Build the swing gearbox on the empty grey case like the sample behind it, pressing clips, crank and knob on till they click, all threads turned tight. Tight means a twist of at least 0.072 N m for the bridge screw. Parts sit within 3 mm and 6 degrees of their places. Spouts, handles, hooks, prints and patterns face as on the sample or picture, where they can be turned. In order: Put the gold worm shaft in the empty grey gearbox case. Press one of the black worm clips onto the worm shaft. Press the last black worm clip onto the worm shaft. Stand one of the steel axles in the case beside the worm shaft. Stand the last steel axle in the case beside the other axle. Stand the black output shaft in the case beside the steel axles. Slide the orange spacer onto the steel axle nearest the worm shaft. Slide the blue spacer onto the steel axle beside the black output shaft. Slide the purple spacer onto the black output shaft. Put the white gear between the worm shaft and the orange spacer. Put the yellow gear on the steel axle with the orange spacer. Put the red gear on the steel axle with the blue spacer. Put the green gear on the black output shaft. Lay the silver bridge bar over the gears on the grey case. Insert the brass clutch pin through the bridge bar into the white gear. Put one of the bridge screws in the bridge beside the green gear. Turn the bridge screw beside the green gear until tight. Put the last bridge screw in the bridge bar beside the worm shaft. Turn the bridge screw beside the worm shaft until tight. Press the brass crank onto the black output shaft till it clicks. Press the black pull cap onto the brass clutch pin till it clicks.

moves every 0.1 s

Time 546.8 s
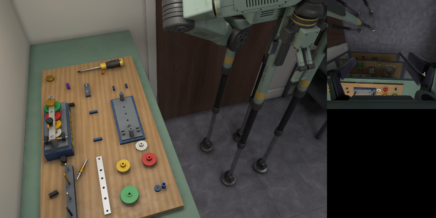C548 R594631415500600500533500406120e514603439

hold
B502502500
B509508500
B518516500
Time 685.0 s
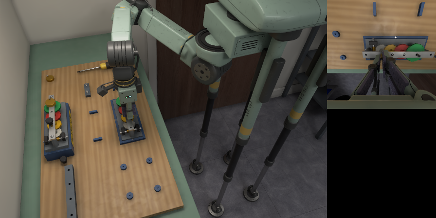C548 R474673403500600500472500596004e474626492

hold
hold
R500500500499500500510
R500500500499499500507
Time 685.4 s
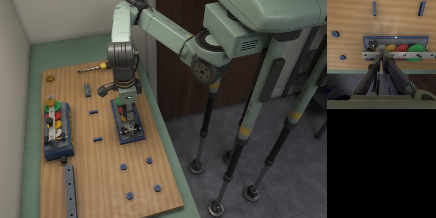C548 R474673403500600500472501596006e474626492

hold
hold
hold
R500495500
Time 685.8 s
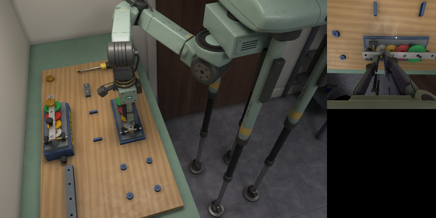C548 R474673403500600499471501596013e474627493

R500489500
R499481500
R498476502501498500508
R494480506500490500500
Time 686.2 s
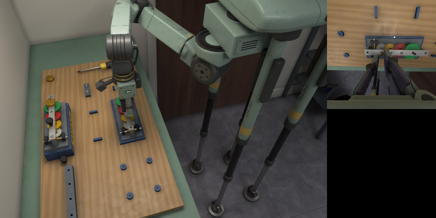C548 R474666403500600499470501595015e475623492

R488489511500481500500e506499507
R480498517500471500500e512497513
R475500522500461501500e512503515
R472500525500455501500e512505516
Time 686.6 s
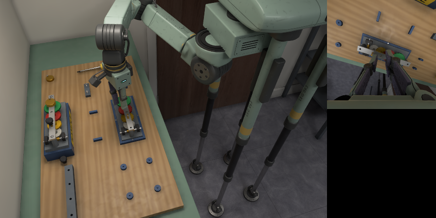C548 R467663409500600499435501576021e479624497

R470500527500452500500e515500516
R470500526500453500500e516494514
R470500526500452501500e512500512
R470500526500452501500e510500510
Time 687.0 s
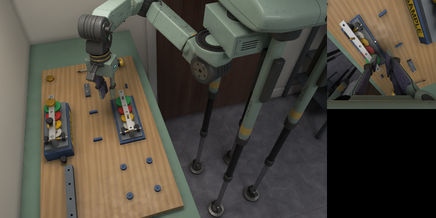C548 R454663420501600499402501518021e484624503

R470501527500451501500e509501509
R470502526500452501500e508500507
R469505527500451501500e508499506
R470514527500452501500e504507506
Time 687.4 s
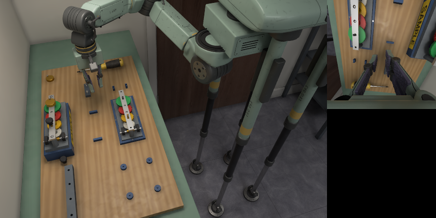C548 R441665431501600499413500450021e488624506

R470523527500452501500e503509506
R472531524500455501500e501513506
R476532520500461501500
R482527515500470501500
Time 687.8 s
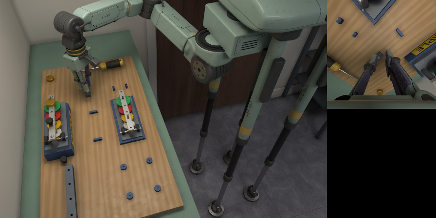C548 R429676442501600499460499409021e488630509

R489519510500480501500
R495509505500490501500
hold
hold
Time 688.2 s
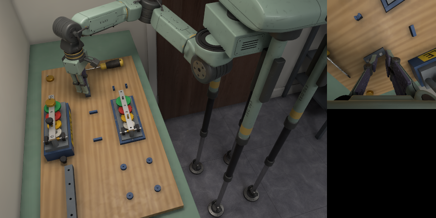C548 R426681445500600499478499403021e488635510

hold
R500503500501501500500
R501506501
R501507500501501500500
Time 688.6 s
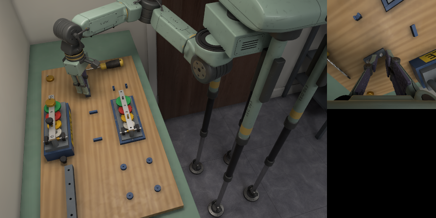C548 R426682445500600500477500403021e487635510

R500507500
R500505500
R500503500500500500479
hold
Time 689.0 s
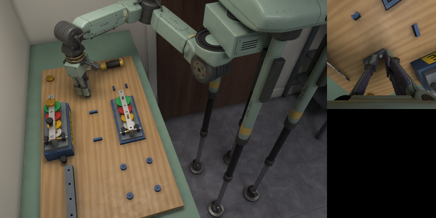C548 R426684445500600500476500403017e487636510

hold
hold
hold
hold
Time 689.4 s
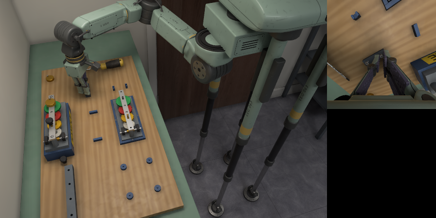C548 R426684445500600500476500403008e487636510

hold
hold
R500499500
R500494500
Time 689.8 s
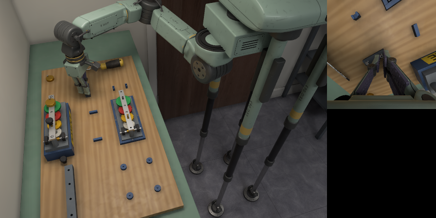C548 R426684445500600500476500403008e487636510

R501486500500499500500
R506474498500495500500
R513464496500489500500e507474498
R525463492500479500500e513469500
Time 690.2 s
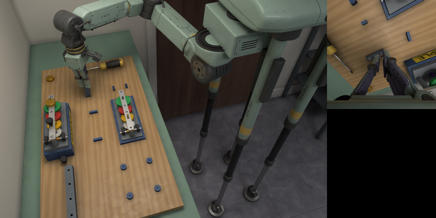C548 R430672444499600500487500401008e489630509

R537468487500469500500e514478503
R548481483500460499500
R554492482500455499500e510505509
R552501483500456499500e512499508
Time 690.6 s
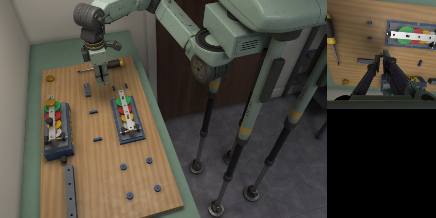C548 R450665437499600501544501410008e494625512

R545506485500462499500e510498506
R532509489500473498500
R519511493500484498500
R509507497499492499500
